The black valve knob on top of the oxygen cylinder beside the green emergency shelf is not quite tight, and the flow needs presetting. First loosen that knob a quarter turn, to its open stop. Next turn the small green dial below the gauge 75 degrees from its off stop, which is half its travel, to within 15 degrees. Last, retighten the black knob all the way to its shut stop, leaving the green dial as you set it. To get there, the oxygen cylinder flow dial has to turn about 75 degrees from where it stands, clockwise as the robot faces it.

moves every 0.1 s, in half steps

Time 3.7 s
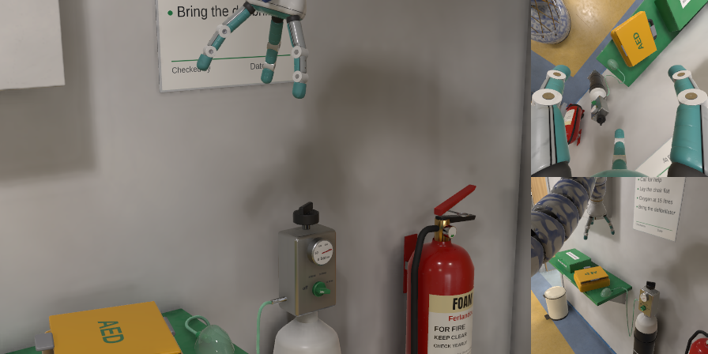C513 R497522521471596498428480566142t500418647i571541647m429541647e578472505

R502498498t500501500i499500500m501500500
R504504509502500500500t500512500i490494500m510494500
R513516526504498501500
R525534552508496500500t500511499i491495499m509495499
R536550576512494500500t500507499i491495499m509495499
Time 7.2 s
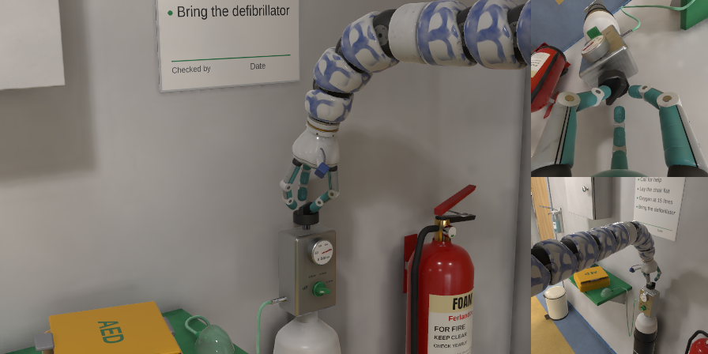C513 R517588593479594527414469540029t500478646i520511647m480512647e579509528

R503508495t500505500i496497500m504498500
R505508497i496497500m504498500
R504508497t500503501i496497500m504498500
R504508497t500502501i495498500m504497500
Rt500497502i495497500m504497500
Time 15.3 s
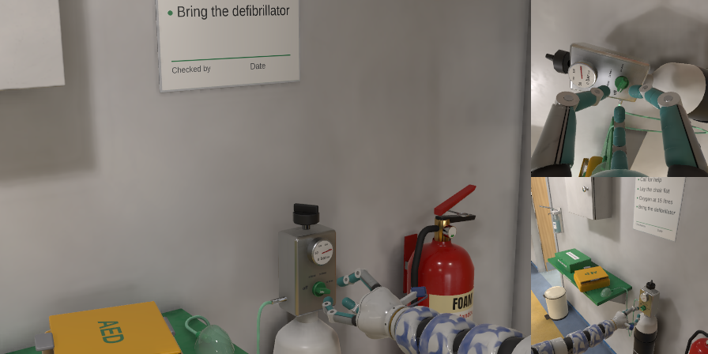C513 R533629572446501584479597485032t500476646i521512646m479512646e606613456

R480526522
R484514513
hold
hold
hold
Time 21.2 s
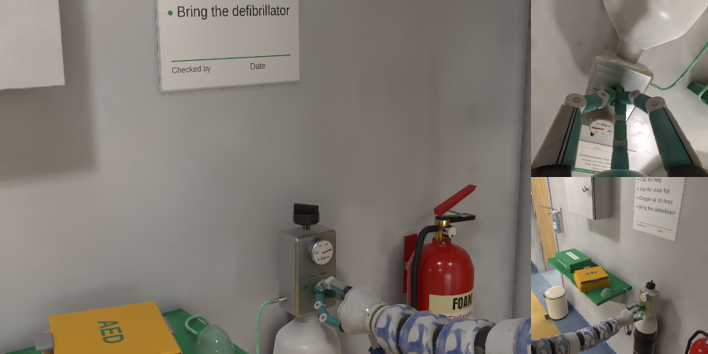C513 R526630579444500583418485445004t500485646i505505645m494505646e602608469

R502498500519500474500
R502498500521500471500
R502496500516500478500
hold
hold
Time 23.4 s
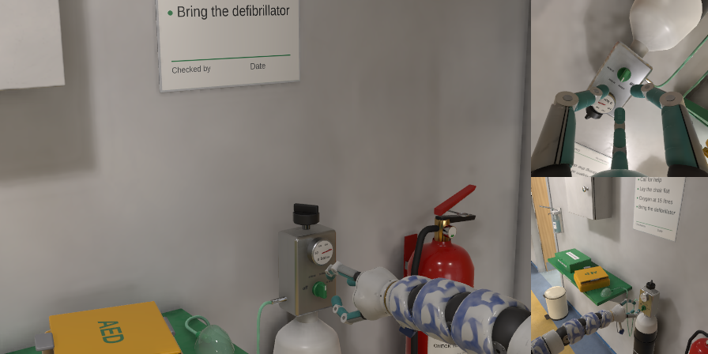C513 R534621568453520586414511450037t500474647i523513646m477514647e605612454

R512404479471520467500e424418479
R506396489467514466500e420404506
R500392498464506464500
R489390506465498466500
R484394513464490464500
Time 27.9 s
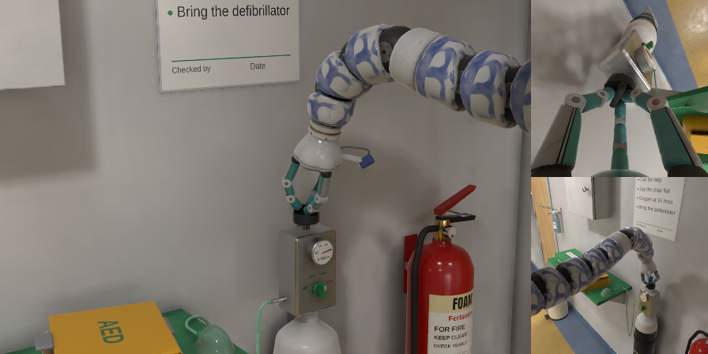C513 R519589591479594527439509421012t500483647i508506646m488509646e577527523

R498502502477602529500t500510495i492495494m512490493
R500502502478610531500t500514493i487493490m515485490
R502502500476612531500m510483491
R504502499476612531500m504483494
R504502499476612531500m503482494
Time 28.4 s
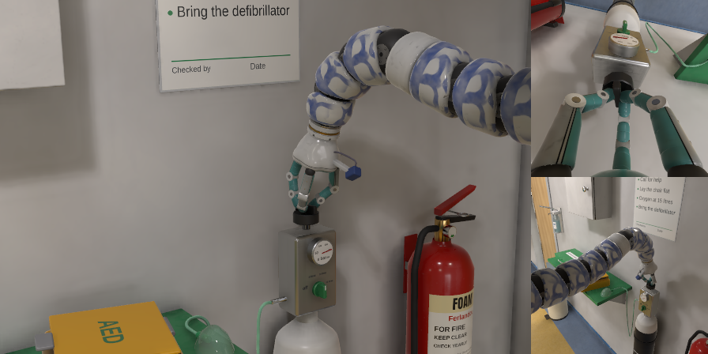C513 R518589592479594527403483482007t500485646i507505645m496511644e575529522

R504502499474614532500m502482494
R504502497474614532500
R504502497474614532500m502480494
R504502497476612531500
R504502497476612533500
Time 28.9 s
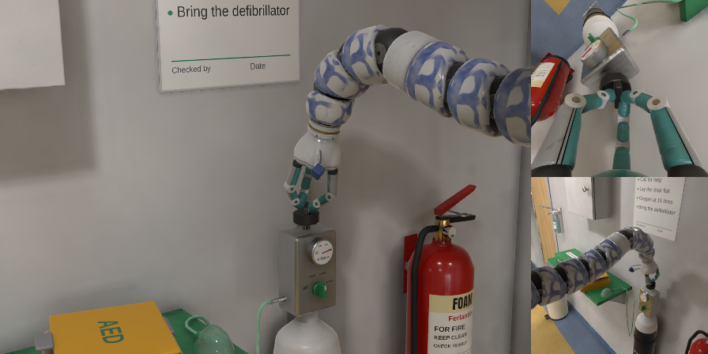C513 R518589593480594527424467557008t500486645i508506645m496511644e574529522

R504502497476614533500
R504504497476612533500
R505504497476606531500
R503504495477598529500
R503504495480582524500
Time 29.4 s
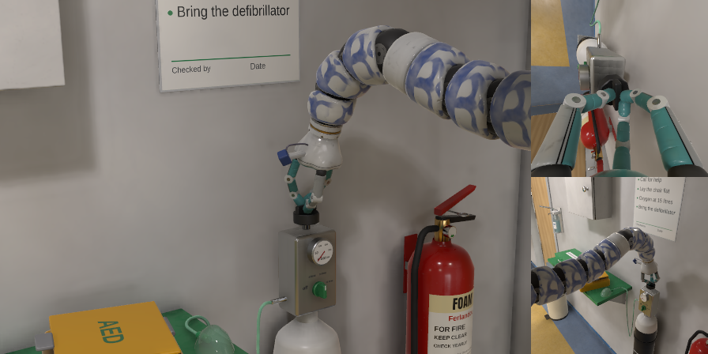C513 R519589593479594527491470595007t500485646i508505645m498510643e573530521

R503506493486566519500t501512494i486493491m499481495
R501506494490542512500
Rt501513494i483494490m495482498
Rt502513494i482494489m494482499
Rt502513494
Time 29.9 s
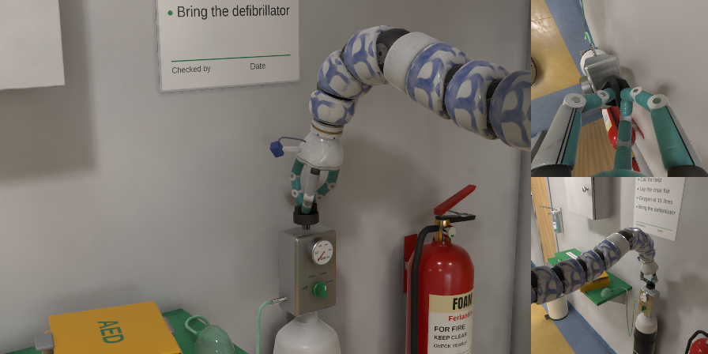C513 R520589593479594527520477595009t500485646i511504646m502511641e573530521

Rt502513494m493482499
Rt502513494
R497504495500500500500t501510496i485495492m496489500
R497504495503486495500t500503499i495498498m499497500
R497504495508468490500t500499500i501500500m499500500
R497504496513446485500t500496500i503501500m497501500
R497502496515434483500t500499500i500499499m500499500
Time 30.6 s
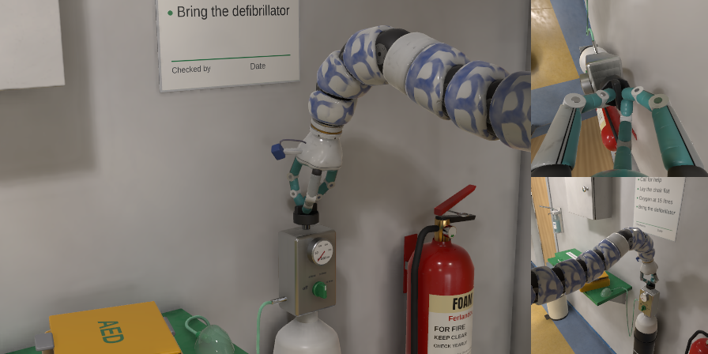C513 R519589593480594527506473596012t500485645i513506647m501512641e573530521

R500486498513442483500t500496501i501500499m498500500
R501464496508460488500t500488501i508505499m487504502
R503428493507472493500t500476501i522513499m473509504
R506398491505476495500t500476501i523515500m469509504
R511384483505476493500t500485501i516511501m476506503
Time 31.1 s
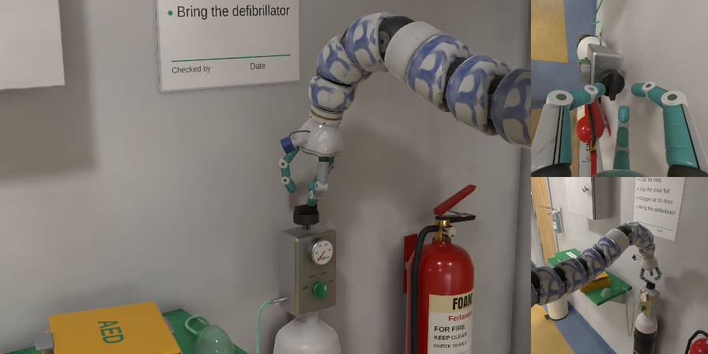C513 R519580592479594527476468592049t500464646i529516646m479518645e574526521

R512380481505476493500m486503501
R512392479505478493500m493501501
R514414481503484493500
R511444485501490496500m498500500
hold
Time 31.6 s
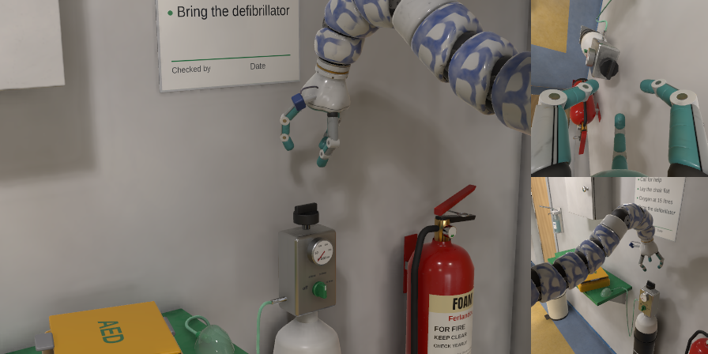C513 R522561589479594528463466587067t500458647i536521647m465521647e574517521

hold
hold
hold
hold
hold
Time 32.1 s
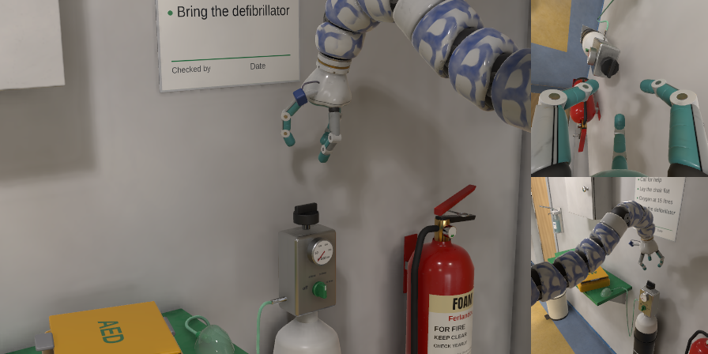C513 R522560589479594527462467586067t500458647i536521647m465521646e574516521

hold
hold
hold
hold
hold
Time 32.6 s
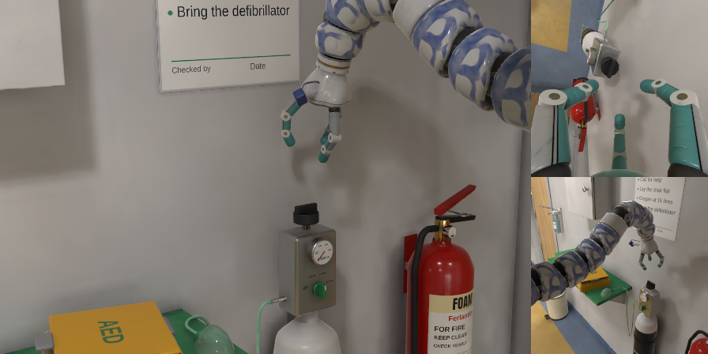C513 R522560589479594527462467586067t500458647i536521647m465521646e574516521

done
